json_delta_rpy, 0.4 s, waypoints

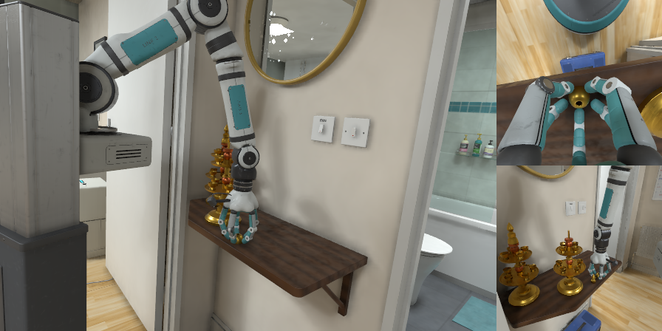R 365 -280 19, 0 0 -100, 100 7 0, 41, tips 0 -28 147, 27 -9 147, 17 23 146, -17 23 146, -26 -9 147. Base. Camera -397 -694 384, 87 46 -16, 48 -87 9

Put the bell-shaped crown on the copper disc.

{"arm": {"position": {"x": -0.4, "y": -0.1, "z": -4.5}, "rotation": {"roll": -0.1, "pitch": -0.1, "yaw": 0.0}, "grip": 0.10, "thumb": {"thumb_x": 0.0, "thumb_y": 8.5, "thumb_z": 0.0}, "index": {"index_x": -3.9, "index_y": 1.2, "index_z": -0.8}, "middle": {"middle_x": -3.9, "middle_y": -6.0, "middle_z": 0.0}, "ring": {"ring_x": 4.9, "ring_y": -6.6, "ring_z": 0.0}, "little": {"little_x": 3.8, "little_y": 1.1, "little_z": -0.9}}}
